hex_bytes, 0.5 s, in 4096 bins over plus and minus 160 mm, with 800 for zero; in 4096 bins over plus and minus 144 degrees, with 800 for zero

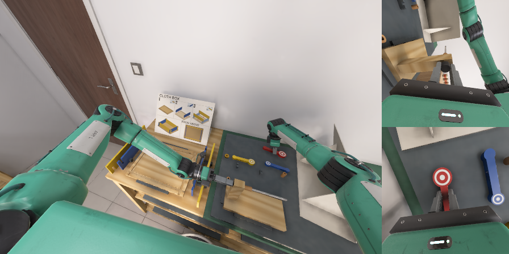R 548 685 498, 30 94 -17, -50 0 -87, 16. L 163 545 232, 94 2 -33, -8 -95 -30, 22. Base. Camera 719, 0 69 73, 100 0 0

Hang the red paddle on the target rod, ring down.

9177FA511800800800FFF7FD803802800800800FEF800800800
